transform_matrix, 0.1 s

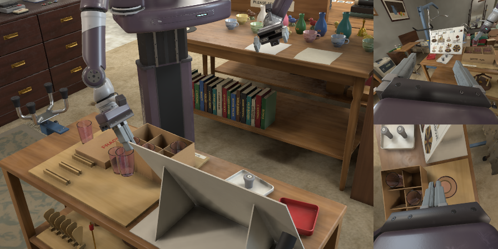R 559 -342 153, 44 26 -86, 51 -86 0, 5. L 349 251 303, 83 -56 -7, -54 -76 -37, 94. Base. Camera 1592 -537 796, -82 30 -49, 37 93 -5
right matrix: 0.744 0.505 0.437 0.559 0.435 -0.863 0.258 -0.342 0.507 -0.002 -0.862 0.153; gripper: 0.005
left matrix: -0.153 -0.539 0.828 0.349 -0.345 -0.756 -0.556 0.251 0.926 -0.371 -0.070 0.303; gripper: 0.094
base: 0.000 0.000 0.000

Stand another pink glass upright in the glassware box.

right matrix: 0.749 0.497 0.438 0.556 0.427 -0.868 0.254 -0.311 0.506 -0.003 -0.862 0.189; gripper: 0.002
left matrix: -0.154 -0.539 0.828 0.349 -0.346 -0.756 -0.556 0.251 0.926 -0.372 -0.070 0.303
